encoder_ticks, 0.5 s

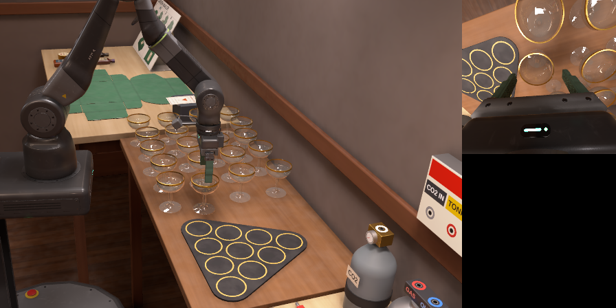R joints 3 39 97 0 44 -3, 502 -85 132, 0 0 -100, 0 100 0, 96. Torso joints 483. Base. Camera 288 -1489 908, 18 87 -45, 98 -17 6
2078,2491,3153,2050,2550,2016,96,483,0,0,2048

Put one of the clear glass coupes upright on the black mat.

2086,2497,3157,2048,2539,2009,96,483,0,0,2048
